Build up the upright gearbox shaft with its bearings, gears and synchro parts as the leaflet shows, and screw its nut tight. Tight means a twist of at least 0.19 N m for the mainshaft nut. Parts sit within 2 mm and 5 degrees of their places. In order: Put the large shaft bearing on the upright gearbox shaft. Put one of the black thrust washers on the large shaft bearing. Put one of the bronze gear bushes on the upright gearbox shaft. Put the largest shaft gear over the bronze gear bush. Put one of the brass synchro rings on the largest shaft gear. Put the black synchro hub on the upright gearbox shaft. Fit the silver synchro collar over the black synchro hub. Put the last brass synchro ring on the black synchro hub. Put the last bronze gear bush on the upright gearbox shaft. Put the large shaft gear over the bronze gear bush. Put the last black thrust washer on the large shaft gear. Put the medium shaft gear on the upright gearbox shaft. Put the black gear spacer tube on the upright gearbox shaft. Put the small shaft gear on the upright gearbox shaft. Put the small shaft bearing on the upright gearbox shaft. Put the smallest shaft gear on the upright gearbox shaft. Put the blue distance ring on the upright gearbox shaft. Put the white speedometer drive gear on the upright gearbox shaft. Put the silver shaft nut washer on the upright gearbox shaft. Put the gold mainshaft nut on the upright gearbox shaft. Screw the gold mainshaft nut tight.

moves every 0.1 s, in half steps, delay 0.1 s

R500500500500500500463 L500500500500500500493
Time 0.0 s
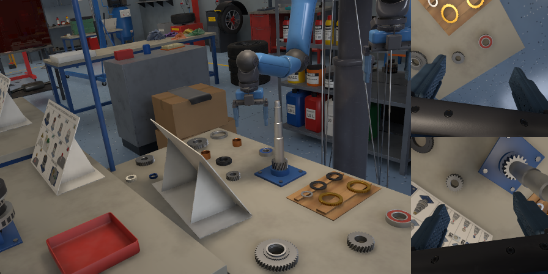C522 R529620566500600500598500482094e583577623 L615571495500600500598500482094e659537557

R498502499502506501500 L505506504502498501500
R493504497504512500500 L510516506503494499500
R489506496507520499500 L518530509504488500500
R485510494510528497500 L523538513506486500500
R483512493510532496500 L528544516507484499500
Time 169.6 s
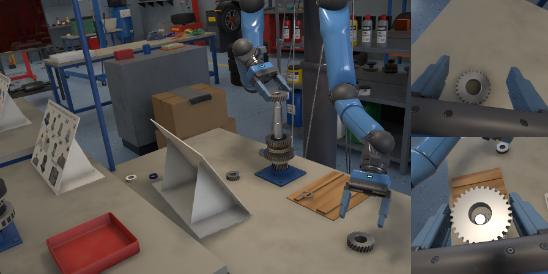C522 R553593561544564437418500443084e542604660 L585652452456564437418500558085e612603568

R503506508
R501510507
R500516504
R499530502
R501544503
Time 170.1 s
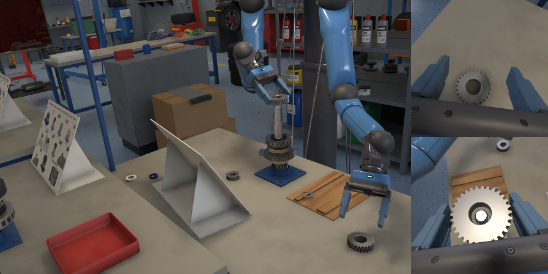C522 R554597562544564437418500443084e543605662 L585652452456564437418500558085e612603568

R501554503
R499556502
R499544502
R499526502
R499510502
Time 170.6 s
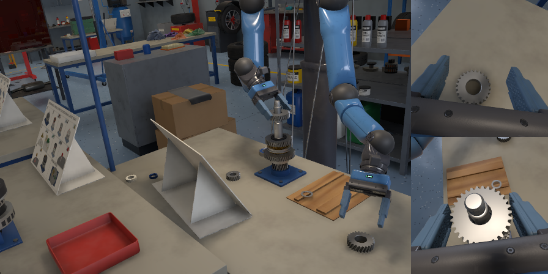C522 R554612562544564437418500443084e544607669 L585652452456564437418500558085e612603568

hold
hold
R501496503
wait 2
R499502502
R500510500
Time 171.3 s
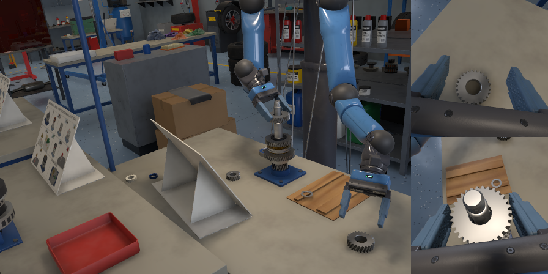C522 R554613562544564437418500443084e544608670 L585652452456564437418500558085e612603568

R500514500
R499518502
R500526504
R499536502
R499540502
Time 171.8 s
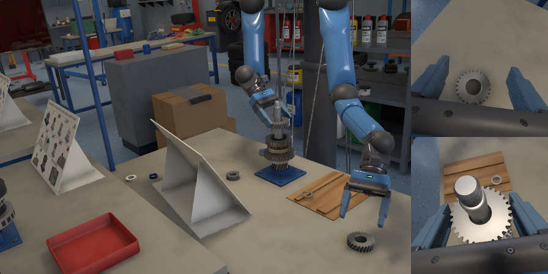C522 R554620562544564437418500443084e545608672 L585652452456564437418500558085e612603568

R499540502
R501536503
R501526503
R499512502
R499500502
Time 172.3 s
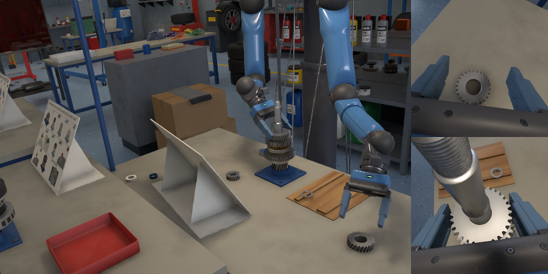C522 R554630562544564437418500443084e545609675 L585652452456564437418500558085e612603568

hold
hold
R500500500500500500510
hold
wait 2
R502500501502500501500
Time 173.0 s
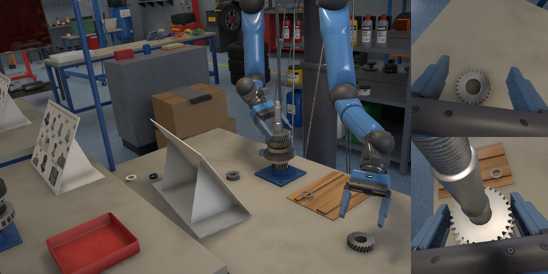C522 R554630562544564437418500443087e545609675 L585652452456564437418500558085e612603568

L500500500
hold
hold
R491490512
R482482523
R475476535
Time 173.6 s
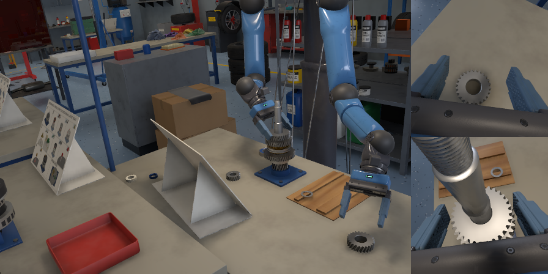C522 R553629563544564437418500443094e545609675 L585652452456564437418500558085e612603568

R466474542500502500461
R449480547500504500500
R435492550500508500500
R421502548500514500500
R411510546500518500500
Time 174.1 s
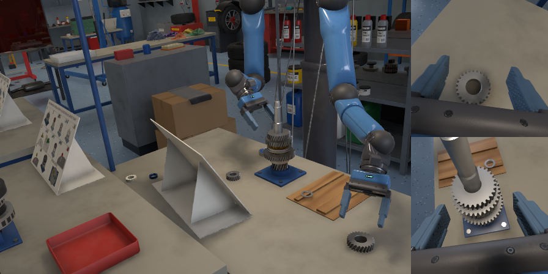C522 R542624575542564436416500446091e546610683 L585652452456564437418500558085e612603568

R407514545500520500500
R404518541500522500500
R403520539502524501500
R400522535502526501500
R399526531500528500500
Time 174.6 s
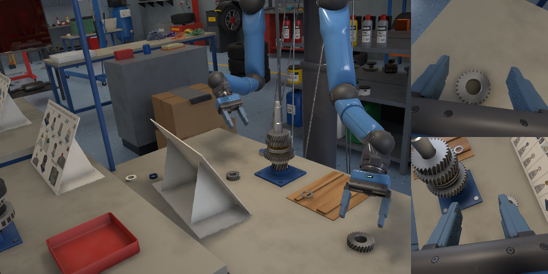C522 R516628587529564429407500463055e547611690 L585652452456564437418500558085e612603568

R399530531500532500500
R400534529501532503500
R402538530501530503500
R402542530502530501500
R403546528500532500500
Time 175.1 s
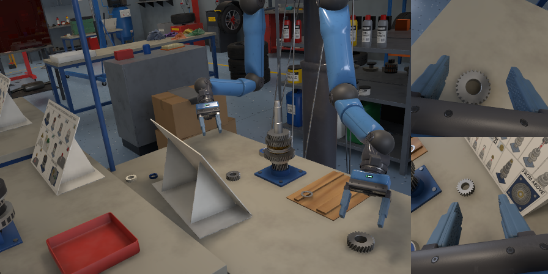C522 R489636596508564424401500490055e546611690 L585652452456564437418500558085e612603568

R405548529500532500500
R408552530502530501500
R416554527501526503500
R427554522499524502500
R450548517500518500500
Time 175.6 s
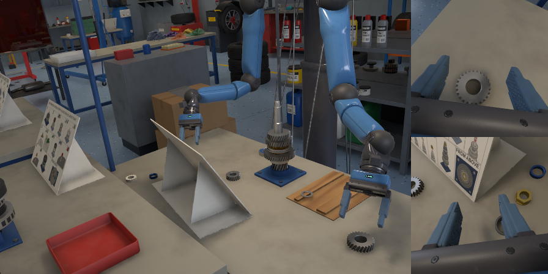C522 R464650605487564424401500517055e541610688 L585652452456564437418500558085e612603568

R472538510502510501500
R488522504
hold
R500500500
hold
